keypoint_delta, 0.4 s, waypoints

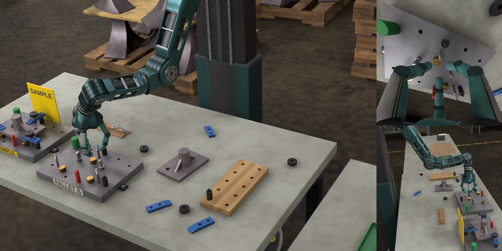R -392 994 1527, -1 100 -1, 73 0 -68, 35, tips 0 -26 152, 22 13 152, -22 13 152. Base. Camera 1080, -4 52 85, 100 8 0

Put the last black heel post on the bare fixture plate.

R636466420494500480509500522t500501500i499500500m500500500
